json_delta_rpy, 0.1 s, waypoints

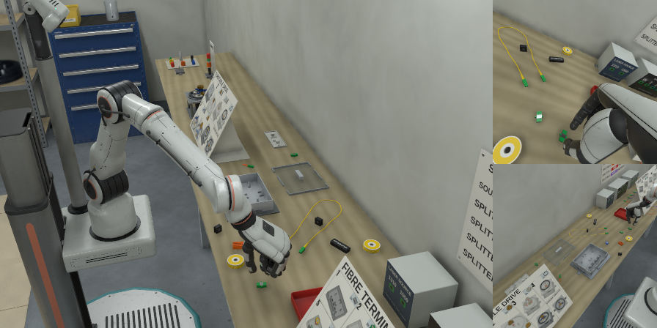R 457 -436 69, -16 15 -98, 94 -27 -20, 9, tips 21 42 176, 22 84 178, 9 62 105, -14 57 94, -30 56 85. Base. Camera 189 -1406 952, 21 85 -48, 97 -25 -4

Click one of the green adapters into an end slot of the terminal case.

{"arm": {"position": {"x": -0.3, "y": 0.2, "z": 1.0}, "grip": 0.03, "thumb": {"thumb_x": 0.0, "thumb_y": 6.0, "thumb_z": -1.0}, "index": {"index_x": 0.0, "index_y": -4.0, "index_z": -1.0}, "middle": {"middle_x": -0.1, "middle_y": 0.0, "middle_z": -0.3}, "ring": {"ring_x": 0.0, "ring_y": 1.0, "ring_z": -1.0}, "little": {"little_x": 0.3, "little_y": 0.2, "little_z": -0.4}}, "base": {"forward": 0.2, "left": 0.4, "turn_left": 0.0}}
